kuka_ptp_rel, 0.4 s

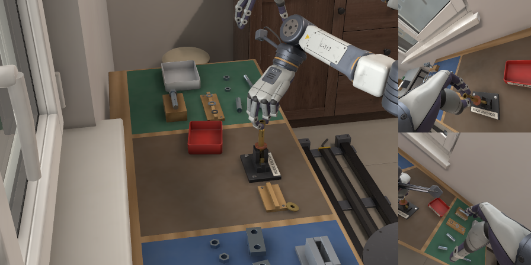R joints 105 38 -73 103 74 -97 62, 559 -132 293, 0 0 -100, 100 0 0, 96, tips 15 -12 123, 21 106 124, 4 106 125, -13 107 122, -28 104 102. L joints 99 24 -93 93 62 -99 101, 614 102 138, 1 0 -100, -82 -58 0, 7, tips 15 -35 124, 24 -55 125, 6 -58 125, -10 -41 58, -21 -41 52. Torso joints 579. Camera 910 1275 867, -10 -84 -53, -99 14 -3

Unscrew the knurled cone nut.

R: PTP_REL {A1 0.06, A2 -0.16, A3 -0.03, A4 -0.01, A5 -0.02, A6 -0.08, A7 0.11}
L: PTP_REL {A1 7.60, A2 -11.54, A3 -13.66, A4 -16.98, A5 20.28, A6 -6.34, A7 27.45}
L: GRIP(0.0)
L: SET_middle({middle_x 0.0, middle_y 0.9, middle_z -0.5})
L: SET_ring({ring_x -0.4, ring_y -0.8, ring_z -1.0})
L: SET_little({little_x -0.3, little_y -0.9, little_z -1.1})
